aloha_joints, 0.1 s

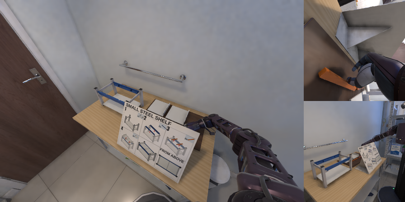R joints 44 52 -70 44 146 -76 -156, 468 -307 34, 43 39 -82, -35 90 24, 11, tips 13 23 104, 13 55 105, 6 37 62, -8 34 55, -18 33 50. Torso joints 735. Base. Camera 133 -18 663, 73 -13 -67, -18 -98 0
[0.770, 0.908, -1.216, 0.774, 2.541, -1.331, -2.722, 0.13, 0.013, 0.023, 0.104, 0.013, 0.055, 0.105, 0.006, 0.037, 0.062, -0.008, 0.034, 0.055, -0.018, 0.033, 0.050, 0.735, 0.000, 0.000, 0.000]

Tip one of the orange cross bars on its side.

[0.756, 0.924, -1.210, 0.820, 2.543, -1.306, -2.712, 0.14, 0.015, 0.022, 0.105, 0.012, 0.056, 0.105, 0.006, 0.037, 0.062, -0.008, 0.034, 0.055, -0.018, 0.033, 0.050, 0.736, 0.000, 0.000, 0.000]
